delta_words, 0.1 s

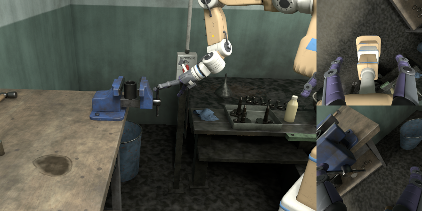R 43 448 1053, -75 64 16, 52 43 74, 126, tips 0 -98 129, 0 102 129. L 408 241 548, 0 100 0, -70 0 72, 126, tips 0 75 146, 0 -74 147. Camera 1400, 1 43 90, 100 -3 0

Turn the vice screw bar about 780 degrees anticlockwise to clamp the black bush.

R left 1 down 14 near 36 tipaway 0t500496497i500500500 L right 0 tipaway 0
